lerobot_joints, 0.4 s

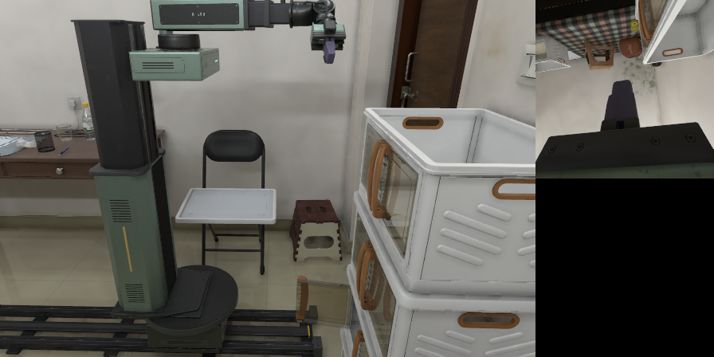R joints 9 46 46 -49 -80 81, 545 -219 1286, 6 -76 -64, 100 7 0, 0. Torso joints 933. Base. Camera 406 -1309 1344, -4 93 -38, 100 4 0
{"j1.pos": 9.3, "j2.pos": 45.6, "j3.pos": 45.6, "j4.pos": -49.3, "j5.pos": -79.7, "j6.pos": 81.3, "grip.pos": 0, "t1.pos": 933.2, "forward.pos": 0.0, "left.pos": 0.0, "turn_left.pos": 0.0}

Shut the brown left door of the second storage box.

{"j1.pos": 9.5, "j2.pos": 45.7, "j3.pos": 45.7, "j4.pos": -48.7, "j5.pos": -79.6, "j6.pos": 81.1, "grip.pos": 0, "t1.pos": 887.1, "forward.pos": 0.2, "left.pos": 0.0, "turn_left.pos": 0.0}
